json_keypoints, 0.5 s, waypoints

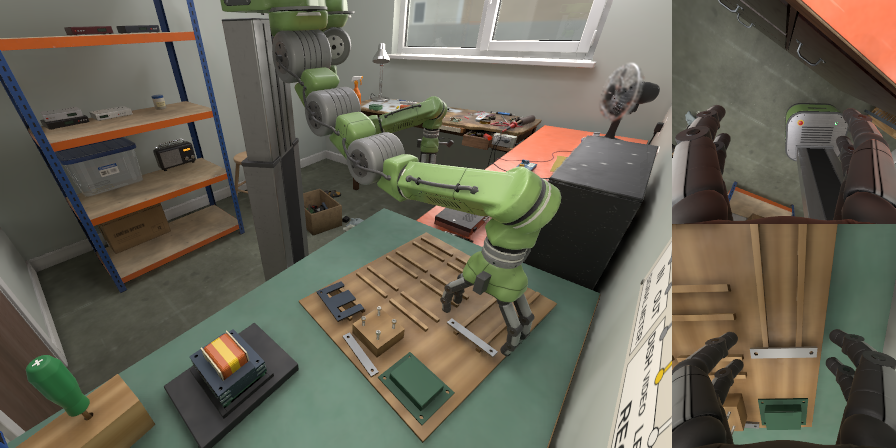R 515 -599 909, -1 -1 -100, 75 -66 0, 103, tips 18 -60 147, 18 59 147, -18 60 147, -18 -59 147. L 450 251 846, 0 0 -100, 0 -100 0, 126, tips 18 74 147, 18 -74 147, -18 -74 147, -18 74 147. Base. Camera 349 -1036 1378, -19 82 -54, 98 21 -3
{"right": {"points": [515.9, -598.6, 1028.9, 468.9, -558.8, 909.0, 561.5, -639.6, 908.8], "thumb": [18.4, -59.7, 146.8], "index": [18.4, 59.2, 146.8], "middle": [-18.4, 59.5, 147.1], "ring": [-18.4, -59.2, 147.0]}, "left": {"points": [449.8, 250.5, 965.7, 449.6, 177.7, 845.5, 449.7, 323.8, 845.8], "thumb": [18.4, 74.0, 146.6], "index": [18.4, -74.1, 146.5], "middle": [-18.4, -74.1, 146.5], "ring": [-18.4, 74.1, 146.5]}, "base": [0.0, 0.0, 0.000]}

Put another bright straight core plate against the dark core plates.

{"right": {"points": [515.5, -598.4, 1009.3, 468.9, -557.9, 889.2, 562.4, -639.4, 889.4], "thumb": [18.4, -59.8, 146.6], "index": [18.4, 60.0, 146.6], "middle": [-18.4, 60.4, 146.9], "ring": [-18.4, -60.0, 146.7]}, "left": {"points": [449.5, 250.4, 966.0, 449.4, 177.5, 845.9, 449.5, 323.6, 846.1]}, "base": [0.1, 0.0, 0.000]}
